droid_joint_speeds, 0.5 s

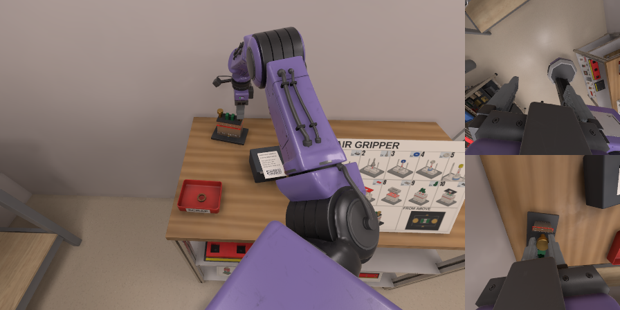R joints 125 30 -26 62 25 -68 115, 510 -602 132, 0 0 -100, -67 74 0, 25. L joints 170 -8 -42 81 53 -118 1, 404 426 509, 0 0 -100, 0 -100 0, 94. Torso joints 807. Base. Head -50 49. Camera 100 -60 669, 41 -50 -76, -77 -64 0

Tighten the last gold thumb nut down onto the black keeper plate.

[0.10, 0.29, 0.41, -0.02, -0.64, -0.04, -1.89, 0.56, 0.00, 0.00, 0.00, 0.01, 0.00, 0.01, -0.01, 0.00, 0.003, 0.000, 0.000, 0.000, 0.00, 0.00]
